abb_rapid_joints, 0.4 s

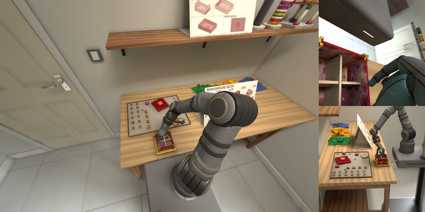R joints 55 22 51 131 20 57 -157, 313 65 90, 19 18 -97, -71 71 0, 26, tips 13 12 105, 13 65 105, 5 38 53. Torso joints 545. Base. Camera 16 141 715, 65 -15 -75, -23 -97 0
MoveAbsJ [55.3,22.3,51.2,130.7,19.8,57.3,-157.4], vmax, fine, tool0;
g_MoveTo 26.4;
Set_thumb [12.8,12.4,104.7];
Set_index [12.6,65.0,105.5];
Set_middle [5.4,37.7,52.6];
Set_torso [545.0];
Set_base [0.0,0.0,0.0];

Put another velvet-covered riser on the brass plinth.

MoveAbsJ [55.4,22.1,51.3,130.5,19.9,57.6,-157.4], vmax, fine, tool0;
g_MoveTo 25.5;
Set_thumb [12.9,12.8,104.7];
Set_index [12.7,64.9,105.5];
Set_middle [5.4,37.1,60.6];
